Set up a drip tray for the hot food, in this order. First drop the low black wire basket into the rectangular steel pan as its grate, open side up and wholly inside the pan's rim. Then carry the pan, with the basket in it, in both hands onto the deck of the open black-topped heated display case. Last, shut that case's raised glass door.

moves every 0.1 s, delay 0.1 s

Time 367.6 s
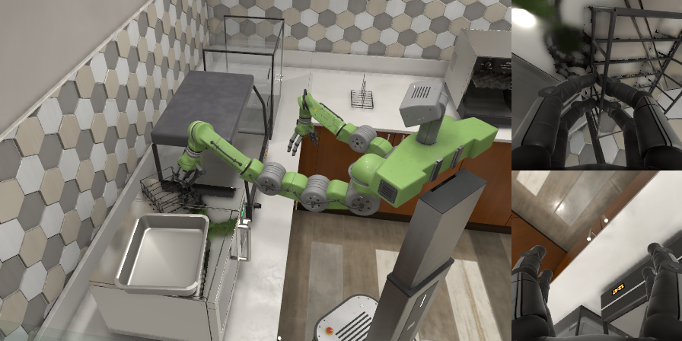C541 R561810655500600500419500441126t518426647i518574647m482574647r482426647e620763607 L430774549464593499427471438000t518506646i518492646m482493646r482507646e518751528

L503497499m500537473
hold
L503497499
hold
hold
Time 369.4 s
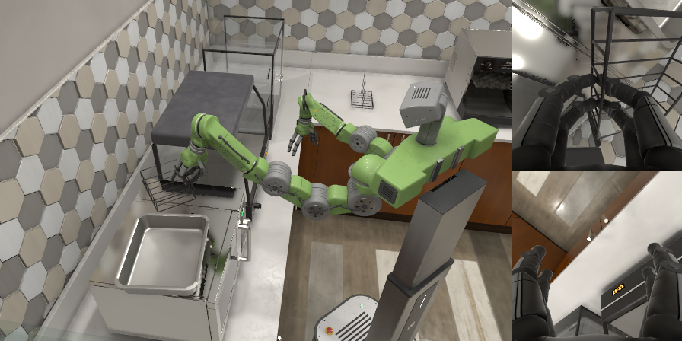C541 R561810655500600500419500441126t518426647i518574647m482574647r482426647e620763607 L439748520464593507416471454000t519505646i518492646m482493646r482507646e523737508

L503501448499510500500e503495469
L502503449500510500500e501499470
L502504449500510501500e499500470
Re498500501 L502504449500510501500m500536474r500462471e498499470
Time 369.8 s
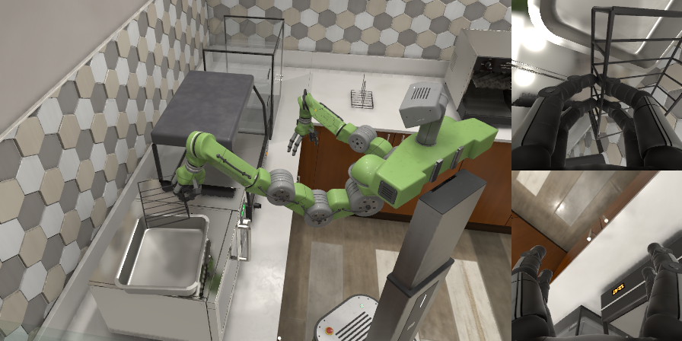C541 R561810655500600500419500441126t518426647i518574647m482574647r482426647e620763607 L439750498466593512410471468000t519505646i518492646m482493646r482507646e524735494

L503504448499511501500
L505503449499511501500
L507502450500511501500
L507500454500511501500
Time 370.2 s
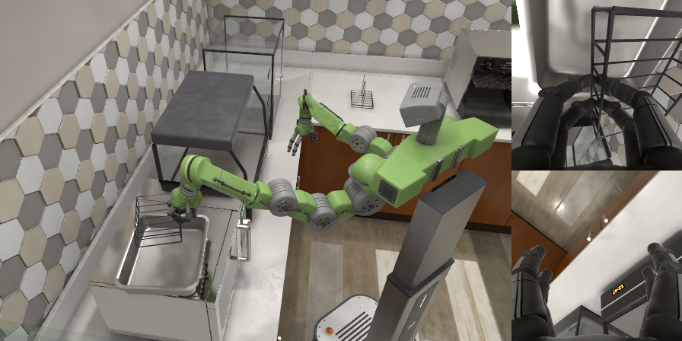C541 R561810655500600500419500441126t518426647i518574647m482574647r482426647e620763607 L440752479468593516406471482000t519505646i518492646m482493646r482507646e525733484

L507498464499509501500
L507497475499506501500
L505498488500503501500
Re498500500 L503498497500501501500e496505496
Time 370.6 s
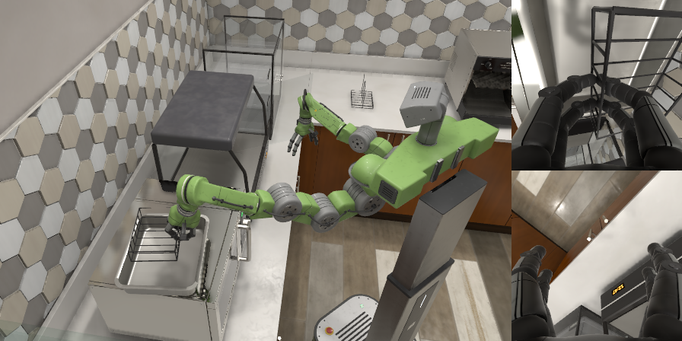C541 R561810655500600500419500441126t518426647i518574647m482574647r482426647e620763607 L442752462470593521405471495000t519505646i518492646m482493646r482507646e526728474

Le495506499
hold
hold
hold
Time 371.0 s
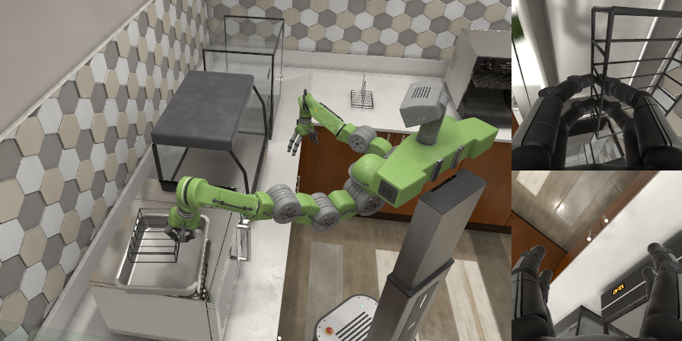C541 R561810655500600500419500441126t518426647i518574647m482574647r482426647e620764607 L442752462470593521405471496000t519505646i518492646m482493646r482507646e525729473

hold
L503509500
L502521500
L502531499
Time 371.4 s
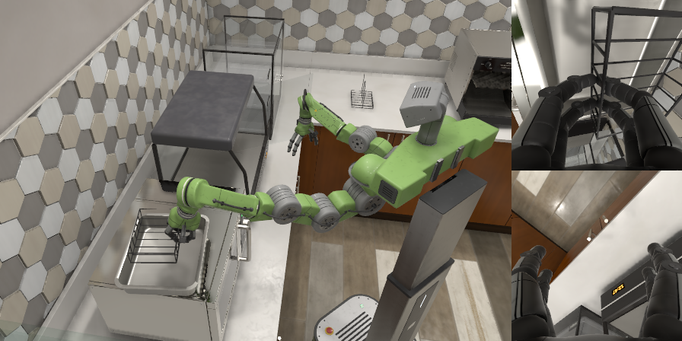C541 R561810655500600500419500441126t518426647i518574647m482574647r482426647e620764607 L442755462470593521405471495000t519505646i518492646m482493646r482507646e525734473

L502533499
L502530499
L502522499501501500500
L503516499
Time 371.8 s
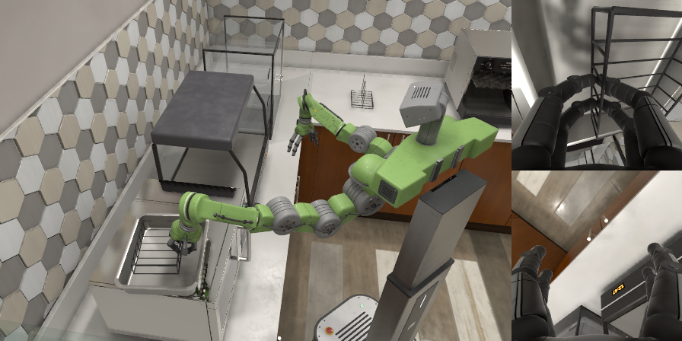C541 R561810655500600500419500441126t518426647i518574647m482574647r482426647e620764607 L441768462470593521405471495000t519505646i518492646m482493646r482507646e525744473

L503512499
L503506500
L503501500500500501500
L502501500
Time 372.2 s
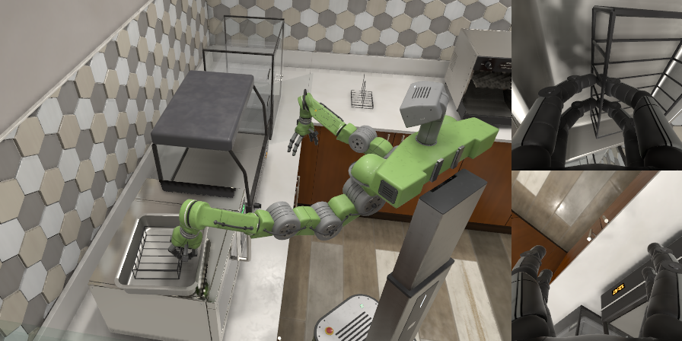C541 R561810655500600500419500441126t518426647i518574647m482574647r482426647e620764607 L442773461470593521404471496000t519505646i518492646m482493646r482507646e525748473

hold
R501500500501500500500t500503500i500498500m500498500r500502500 Lt500478487i500531481m500529483r500469479
R501506504504498499500t500508500i500492500m500492500r500508500 L502502500t500492496i500512495m500511495r500488494
R501514508508496498500t500512500i500488500m500488500r500512500 Lt500501500i500500501m500499500r500501500
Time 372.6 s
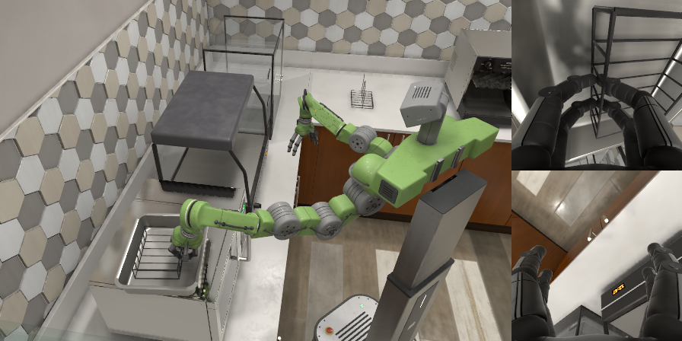C541 R561810655500600500419500441126t518427647i518573647m482573647r482427647e620764607 L442773461470593521405470496000t519506646i518492646m482493646r482507646e525748473

R500521512512495498500t500510500i500489500m500489500r500511500 Lt500501500i500499500
R499524516515494498500t500508500i500489500m500489500r500511500 Lt500501500i500498500m500498500r500500499
R498525517517492497500t500505500i500489500m500489500r500511500 Lt500501499i500498499m500498500r500501499
R497522516518492498500t500505500i500489500m500489500r500511500 L502500500500500500500t500506499i500495499m500494500r500505499
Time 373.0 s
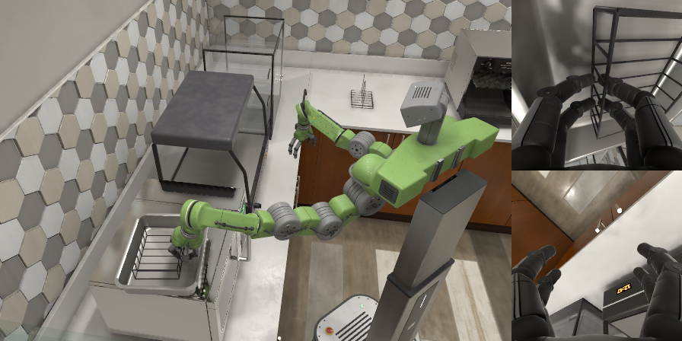C541 R560818661503599516424513436102t518440647i518559647m482559647r482441647e619771605 L442774462470593521405470496003t519509647i518490647m482491646r482510647e525749473

R496518515519492499500t500506500i500489500m500489500r500511500 Lt500512500i500488500m500487500r500512500
R495516513519491499500t500507500i500489500m500489500r500511500 L502496500t500515500i500483500m500483500r500515500
R494512512518491500500t500508500i500489500m500489500r500511500 L503485499t500516501i500482501m500482501r500517501
R493509510518491500500t500509500i500489500m500489500r500511500 L504473497t500511500i500485500m500489500
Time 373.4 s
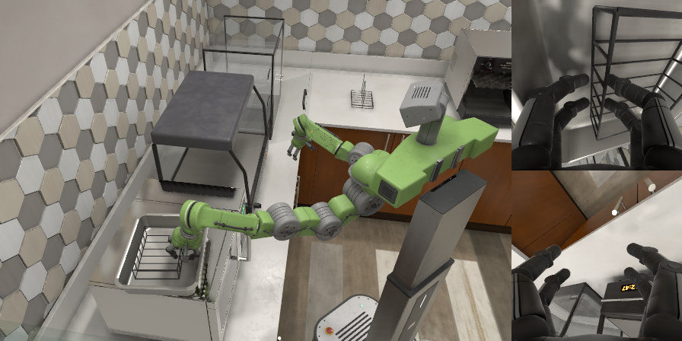C541 R558827668503591542433533433081t518448647i518545647m482545647r482455647e620782599 L441774462470593521405470496024t519520646i518480646m482480646r482519646e525749473

R491506508518491501500t500509500i500489500m500489500r500511500 L502463495497499501500i500488500m500495500
R490503506518490501500t500509500i500495500m500495500r500505500 L498460495493498502500i500497500
R489501504517490501500t500509500i500496500m500496500r500504500 L491469496488497503500i500502500
R488499502517490502500t500500499i500497499m500497499r500503499 L486481495484496505500
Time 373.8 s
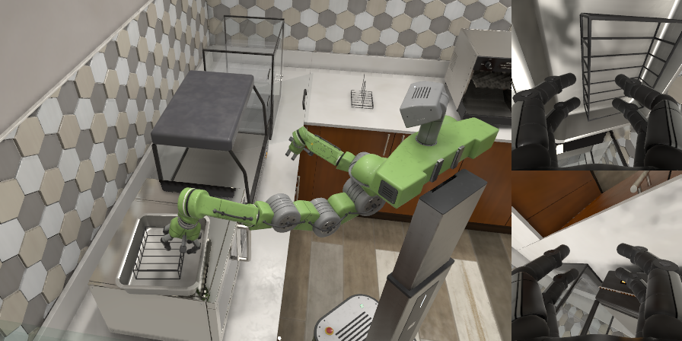C541 R552830673494575566443552436056t518461647i518533647m482533647r482467647e623794592 L440758459468594514405468496049t519531647i518466646m482469646r482531647e524735475

R485496499517489503500t500507499i500485497m500485497r500515497 L483486495482495506500
R485494496517489502500t500503500i500499500m500499500r500501500 L483485493482495507500
R485491493516489503500t500505500 L485482492482495508500i500501500
R485489490516488503500t500503500 L486481491483494508500
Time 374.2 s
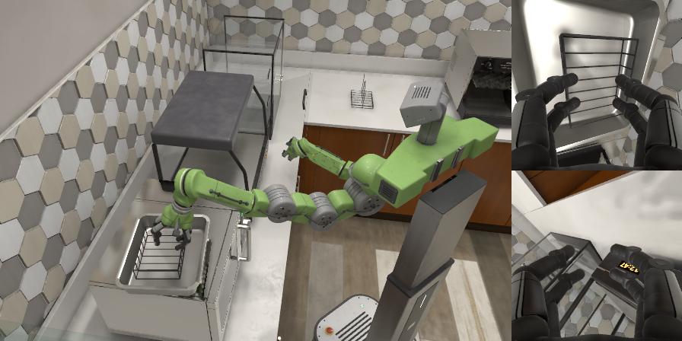C541 R546828673482559579451564441042t518466646i518525646m482525646r482475646e625799588 L433753456462592491408461499047t519531646i518468646m482469646r482531647e521734480

R486487487516488503500 L487480490483494509500
R485486485516488503500 L487478489483494510500
R484485483515488503500 L487478489483494509500
R483484480515487504500 L487477488483494509500
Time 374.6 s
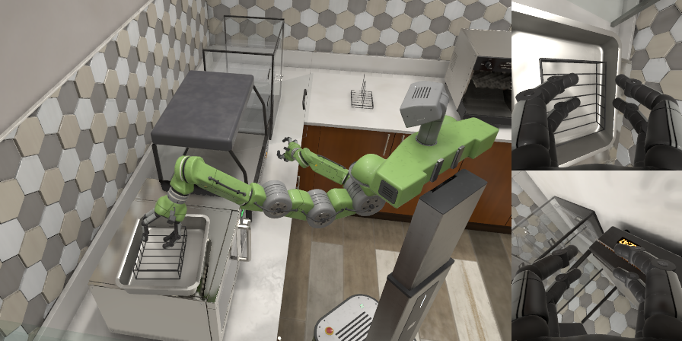C541 R538822668466539586458575449046t518469646i518531647m482531647r482469647e630806582 L426744451453581466413450502046t519531646i518469646m482469646r482531647e519735485

R484483477515487504500 L488476487483494510500
R485483474514487503500 L489476485484494511500
R485481472514487503500 L490476484484495511500
R486480470514486504500 L491476483483495510500
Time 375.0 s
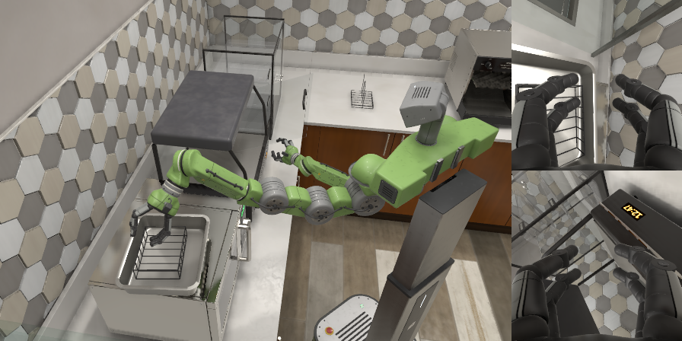C541 R530815659448519583463583458045t518469646i518531647m482531647r482469647e634811577 L419734445447564444420440508046t519531646i518469646m482469646r482531647e517736489

R486481467514486504500 L492476483483496510500
R487481465514486503500 L492476482483497511500
R488481462513486503500 L491479481483497511500
R489481461513486503500 L491481480483498511500
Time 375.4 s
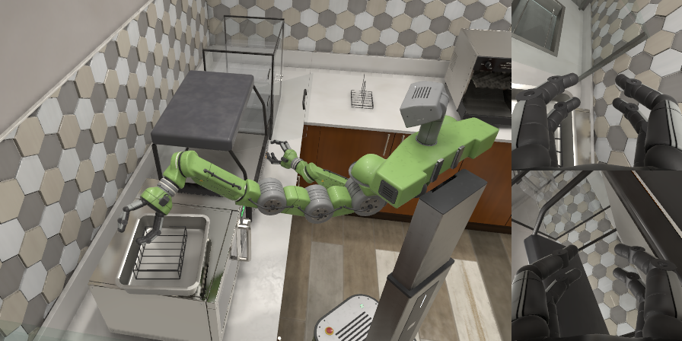C541 R522806644432500573467589469045t518469646i518531647m482531647r482469647e638815573 L415723437443540428429432519046t519531646i518469646m482469646r482531647e516738490

R490481459514485503500 L492481479483499511500
R491481457514485503500 L492482478482500510500
R493482455513485502500 L492484478482502509500
R494483454513485502500 L492487478483504509500
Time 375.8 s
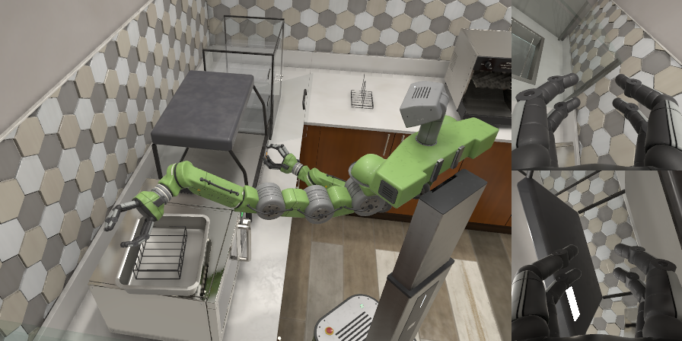C541 R517798626418484555469593480045t518469646i518531647m482531647r482469647e642818570 L410714428441512420439429535046t519531646i518469646m482469646r482531647e515742488

R496483453513486502500 L491490479483506509500
R497485452513486501500 L491493479483508508500
R498486451513485501500 L492496482483510506500
R499486451514485501500 L493499484484512504500
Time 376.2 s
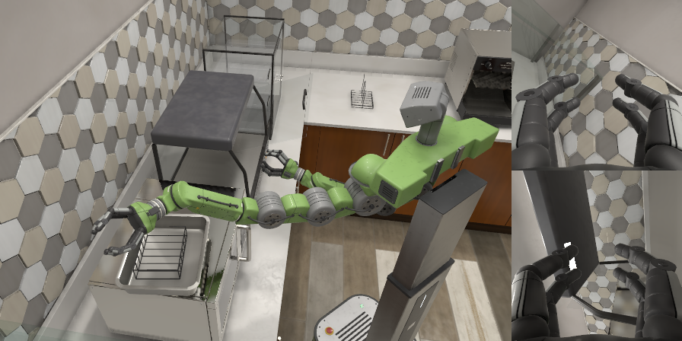C541 R514791604409475533470595492045t518469646i518531647m482531647r482469647e645819567 L404708419435485425450434556046t519531646i518469646m482469646r482531647e515747482

R501487451514486501500 L494502487486514503500
R502489450514486500500 L495504490487515502500
R503490450514486499500 L496507495488516500500
R504491452514486499500 L497509498489517498500
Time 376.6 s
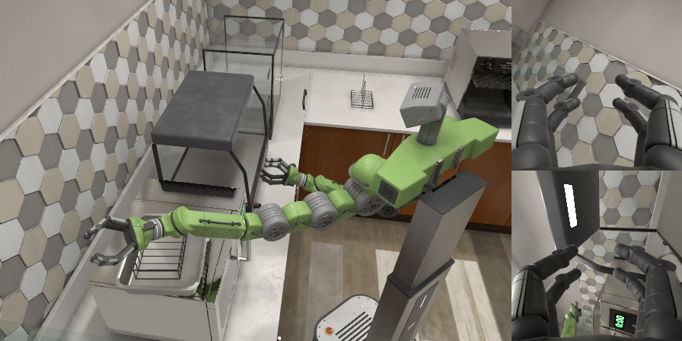C541 R513786582405470508470595505045t518469646i518531647m482531647r482469647e648819565 L400709414424468444466446577046t519531646i518469646m482469646r482531647e517752474

R504493452514486499500 L500511501490517496500
R505495453515487499500 L502511503491517495500
R506496454515488498500 L504513506492517494500
R506496456516488498500 L506515509493517492500
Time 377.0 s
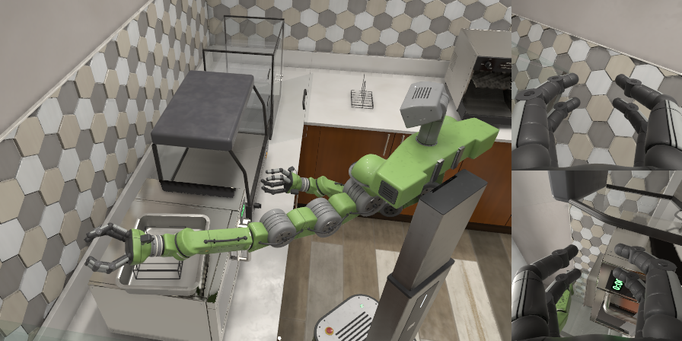C541 R514784557405474480470593522045t518469646i518531647m482531647r482469647e649815562 L397714416410466472486461591046t519531646i518469646m482469646r482531647e523747465

R505497458516488497500e496496498 L507518510493516490500e511482487
R505499461516490497500e494500499 L509518510493515489500e508488488
R504498462517491497500e494499498 L510520511494515487500e508492489
R503497465518492497500e493496498 L512521511495514486500e508494490
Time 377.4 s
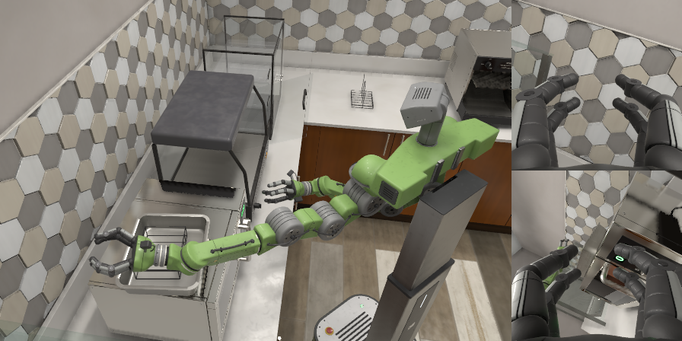C541 R516784541409484463469588537045t518469646i518531647m482531647r482469647e648815561 L398721420403476493500471596046t519531646i518469646m482469646r482531647e527742462

R502497468518493496500e492495497 L515521510494512485500e508497491
R500497471518494496500 L518522508494511484500e507499492
R497492475518495496500e490490497 L520522507494510483500e507500493
R495490479519497496500e488492496 L521521506494508483500e506501494
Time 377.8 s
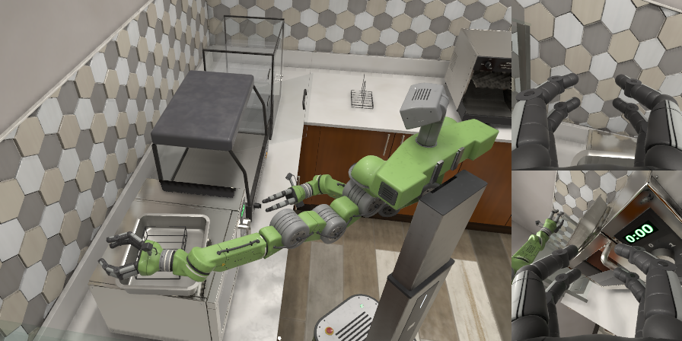C541 R516783525413502451469575558045t518469646i518531647m482531647r482469647e641810558 L404732426401501513513478597046t519531646i518469646m482469646r482531647e531741458

R492488483519499495500 L523523504494506482500
R488480486519501495500 L525520501494505482500e505503495
R485475490519503495500 L527519499493504481500e503509495
R483469493518505495500e483477492 L529518497493502481500e503507496
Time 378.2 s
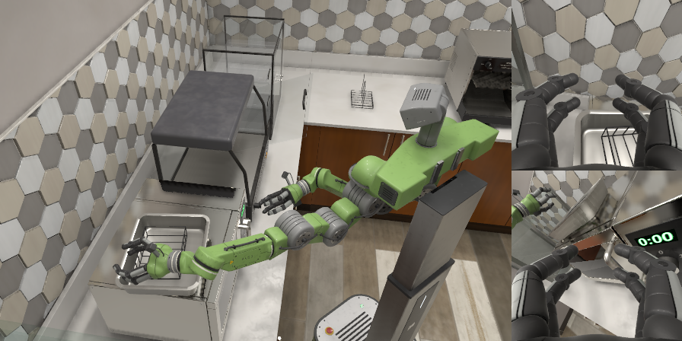C541 R512779518414519453472560575046t518469646i518531647m482531647r482469647e634804555 L411741427405524520516483597046t519531646i518469646m482469646r482531647e534742458

R481462497517507494500 L531515494493500482500
R478458499516508492500 L531516492492499482500e502504497
R479453500515508491500 L526515492493498484500
R481461500513507488500 L517520492494498487500
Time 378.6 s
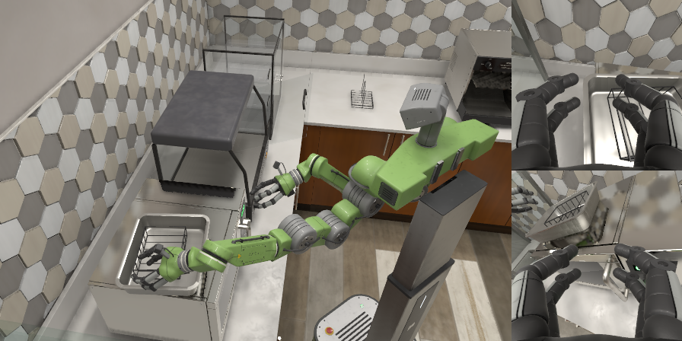C541 R502764517413537468484541590046t518469646i518531647m482531647r482469647e619786549 L423749425415550516513490599046t519531646i518469646m482469646r482531647e536746457

R483475500510505487500 L505522496497499492500
R484491500508503487500 L496519500
R487506500505502492500 L496511501
R490513501501501497500 L500502501499500500500
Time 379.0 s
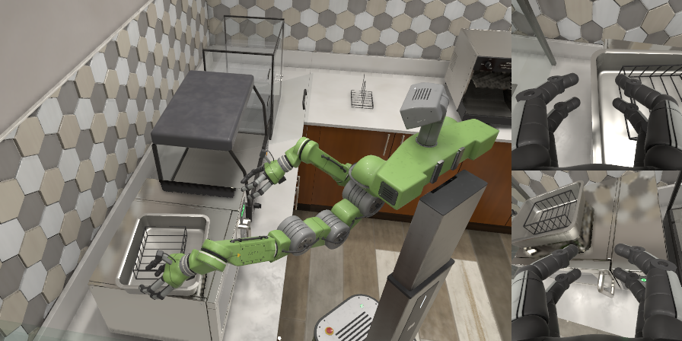C541 R493754517420558482498526596046t518469646i518531647m482531647r482469647e606759543 L425759423422561511510494599046t519531646i518469646m482469646r482531647e535747457

R496512501
R501503501
hold
hold
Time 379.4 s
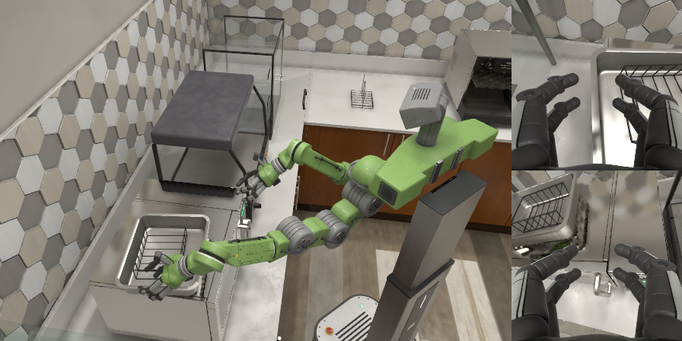C541 R491758518421559483499526596046t518469646i518531647m482531647r482469647e606760544 L425759423422561511510495599046t519531646i518469646m482469646r482531647e535747458

hold
hold
L501500500
R504498499 L501500501
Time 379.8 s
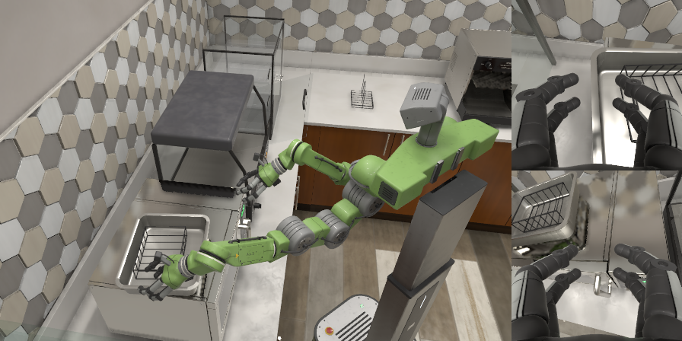C541 R491758518421559483499527596046t518469646i518531647m482531647r482469647e606760544 L425759423422561511510495599046t519531646i518469646m482469646r482531647e534747457

hold
R503499500
hold
hold
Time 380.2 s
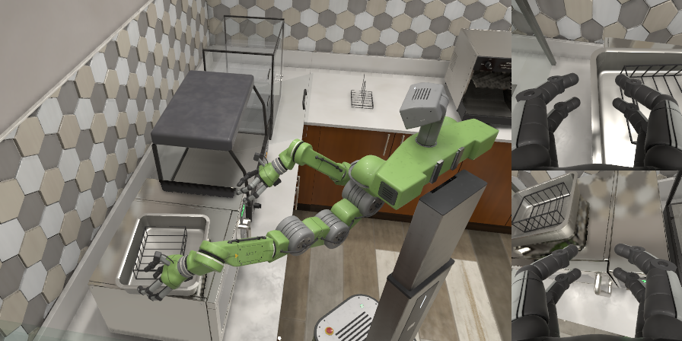C541 R491758518421559483499527596046t518469646i518531647m482531647r482469647e606760544 L425759423422561511510495599046t519531646i518469646m482469646r482531647e534747458

L498508501t500496500i500503500m500503500r500496500
L494517502t500495500i500505500m500504500r500495500
L491522502500499500500t500495500m500504500r500494500
L491522502t500495500i500505500m500504500r500494500
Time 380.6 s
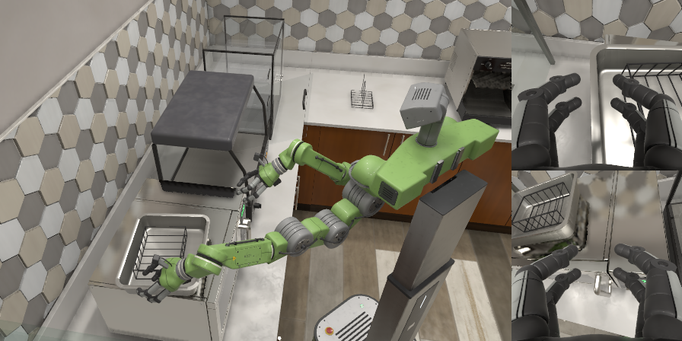C541 R491758518421559483499527596046t518469646i518531647m482531647r482469647e606760544 L422766423422561511509495599038t519526646i518473646m482472646r482527647e533750458

L493520502t500495500i500504500m500504500r500494500
L495516502t500495500i500504500m500504500r500494500
L498508501t500495500i500504500m500504500r500494500
L501502501t500495500i500504500m500504500r500494500
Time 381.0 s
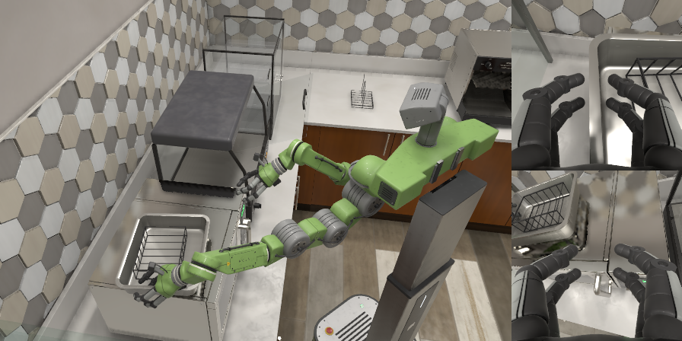C541 R491758518421559483499527596046t518469646i518531647m482531647r482469647e606760544 L418773424422561510509495599028t519521646i518477646m482476646r482520647e531752458

Lt500495500i500504500m500504500r500494499
Lt500495500i500504500m500504500r500494499
Lt500495500i500504500m500504500r500495500
Lt500495500i500504500m500504500r500496500
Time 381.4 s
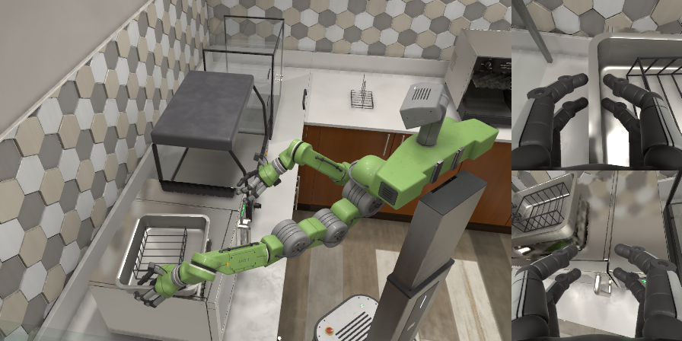C541 R491758518421559483499527596046t518469646i518531647m482531647r482469647e606760544 L418773424422561510509495599017t519514646i518482646m482481646r482514646e531753459

Lt500495500i500504500m500504500r500501500
Lt500495500i500504500m500504500
Lt500501500i500504500m500504500
Li500504500m500504500
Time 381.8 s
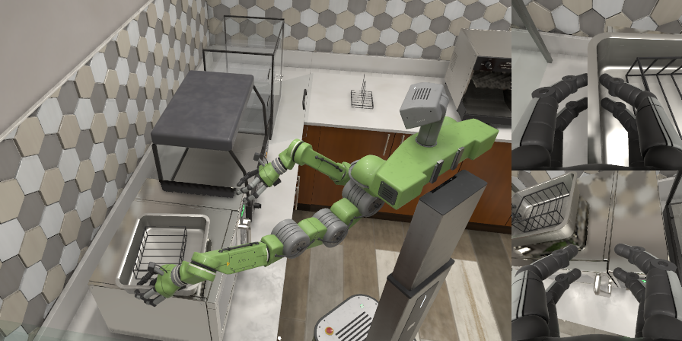C541 R491758518421559483499527596046t518469646i518531647m482531647r482469647e606760544 L418773424422561510509495599008t519510647i518486647m482486646r482514646e531753459

R502499499 L504499500i500505500m500504500
R500499496 L511498507500504500500i500505500m500504500
R498500493 L520498514500508500500i500499500m500504500
R497500490 L526497520500511500500i500501499m500504500
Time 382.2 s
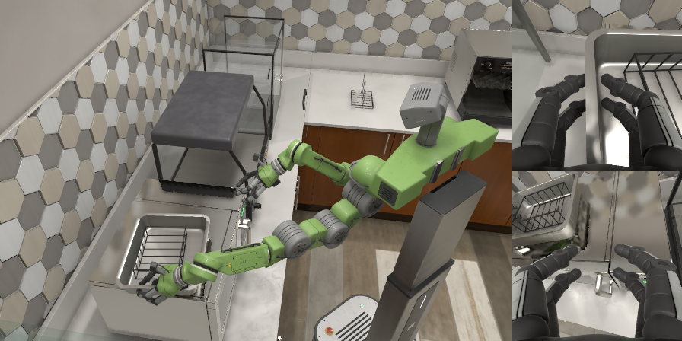C541 R490758516421559483499527596046t518469646i518531647m482531647r482469647e606760543 L421773426422561513512495599010t519512647i518486648m482490646r482514646e532754459

R496500489 L530497524501512500500m500504500
R495500487 L531497525501513500500t500495498i500512496m500506498r500493498
R494501486 L530497524500513500500t500484492i500529486m500520488r500477489
R495500487 L526498521500512500500t500475486i500541474m500532477r500464478
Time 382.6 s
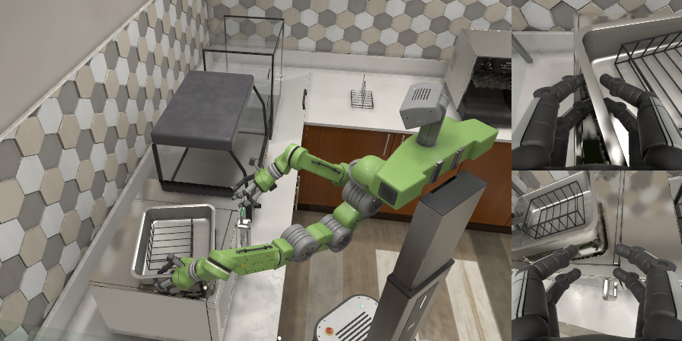C541 R487759511421559483499526596046t518469646i518531647m482531647r482469647e604757541 L432773436425561526529495596009t519509645i518484648m482496645r482515647e539760461

R496500489 L522498518500511500500t500477486i500546469m500531476r500460473
R498500491 L518497513500509500500i500544470m500529478r500460473
R500500493 L515497510500507501500i500543471
L510496506500505501500
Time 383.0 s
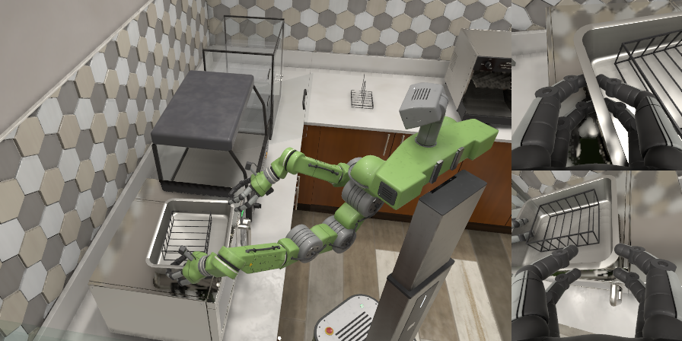C541 R484759507421559483499526596046t518469646i518531647m482531647r482469647e602753538 L440773443429562534540494592002t519505644i518487647m482500643r482513646e543763463

hold
hold
Rm500497500
R501500501m500496499 L503497503
R499500510500498500500 L505497511500501501500
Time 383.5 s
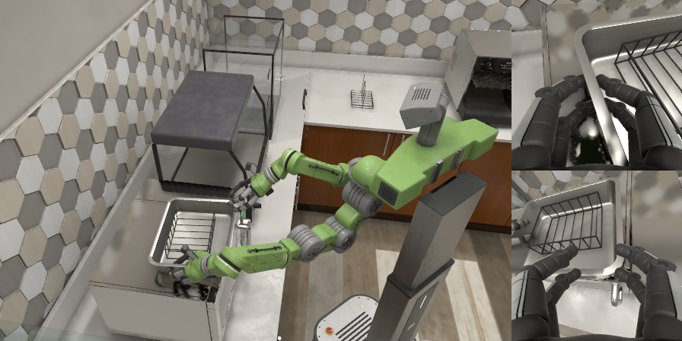C541 R484759506421559483499526597046t518469646i518531647m482533647r482469647e602753538 L441773444430562536541494591002t519505644i518487647m482500643r482513646e544764463

R496500520500497500500 L506497520500500501500
R492500530499496501500m500494500 L506497527500500501500
R490500535499495501500 L506496529500500501500
R492502531499496500500m500494500 L506497525499500501500
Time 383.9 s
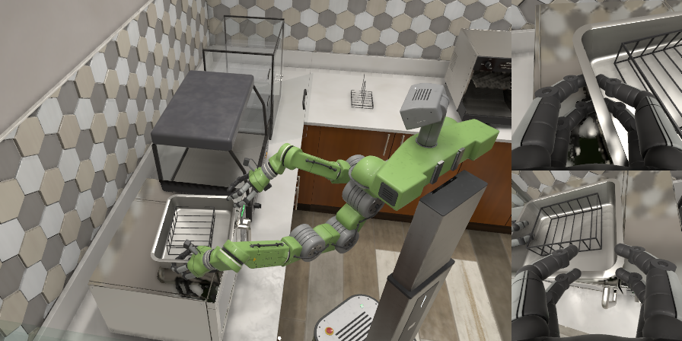C541 R482759513422559481496526597046t518469646i518531647m482533646r482469647e601752542 L443773450429562534539494592002t519505644i518487647m482500643r482513646e546767468

R495500522499497500500 L505497517
R498500510 L504498508500501502500
R501500501500499501500m500500501 Le497504498
L502498500500502501500
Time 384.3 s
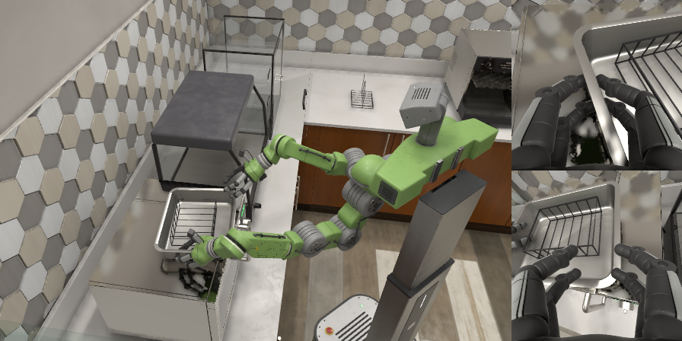C541 R479759524423560477492526596046t518469646i518531647m482528646r482469647e599750548 L444773458428562532536494593002t519505644i518487647m482500643r482513646e548770472

Rm500501501
Rm500501501
R502498499
R503495497m500501501
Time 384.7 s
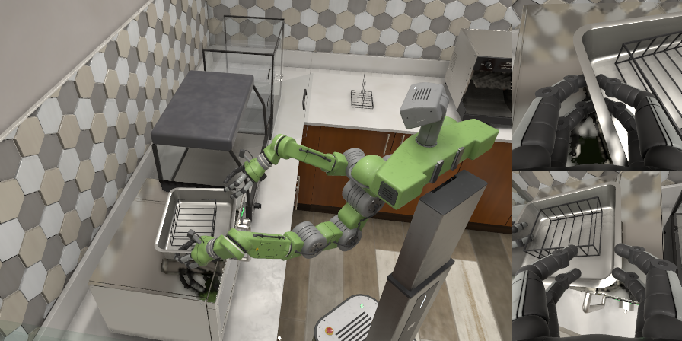C541 R479759523423559477492526596046t518469646i518531647m482529647r482469647e599750548 L444773458429562532537494593002t519505644i518487647m482500643r482513646e548770472

R504491495500501501500m500501501 L503498497500505501500
R506489493 L504498493500508501500
R509492489500501500500 L506497489499509502500
R512497486500502500500m500500499 L506496489499509502500
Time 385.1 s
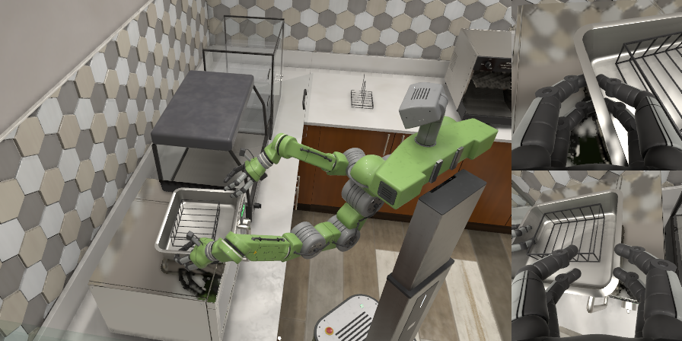C541 R479756521422559478493526596046t518469646i518531647m482531647r482469647e599749547 L444773456431562537542493590002t519505644i518487647m482500643r482513646e547769470

R512501486 L506497489500509501500
R510502487500502500500 L506497491500509501500
R509501490 L505498491500509501500
R508501492500501500500 L505498492500509501500
